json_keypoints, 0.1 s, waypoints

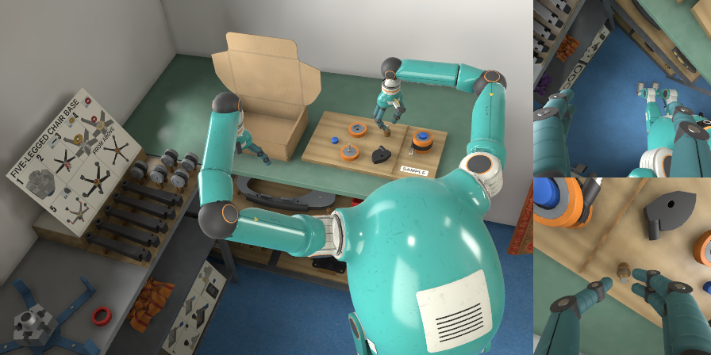R 564 -196 81, 1 0 -100, -3 100 0, 26, tips 0 -22 146, 12 22 147, -12 21 147. L 338 372 315, 0 0 -100, 0 -100 0, 126, tips 0 75 145, 12 -74 147, -12 -74 147. Base. Camera -724 489 1431, 66 -11 -74, -30 -95 -12
{"right": {"points": [562.8, -196.8, 200.7, 564.7, -219.3, 80.6, 563.5, -173.4, 80.8], "thumb": [0.0, -21.9, 145.5], "index": [11.5, 21.6, 146.8], "middle": [-11.5, 20.5, 147.1]}, "left": {"points": [337.9, 371.9, 435.2, 338.0, 298.8, 315.2, 337.9, 444.9, 315.2], "thumb": [0.0, 75.1, 145.4], "index": [11.5, -74.1, 146.5], "middle": [-11.5, -74.1, 146.5]}, "base": [0.0, 0.0, 0.000]}

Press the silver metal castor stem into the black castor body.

{"right": {"points": [562.8, -196.1, 195.2, 565.0, -218.7, 75.2, 563.8, -173.2, 75.3], "thumb": [0.0, -20.2, 144.0], "index": [11.5, 20.8, 145.2], "middle": [-11.5, 19.2, 145.6]}, "left": {"points": [337.9, 371.8, 435.2, 338.0, 298.7, 315.2, 337.9, 444.8, 315.2]}, "base": [0.3, 0.0, 0.001]}
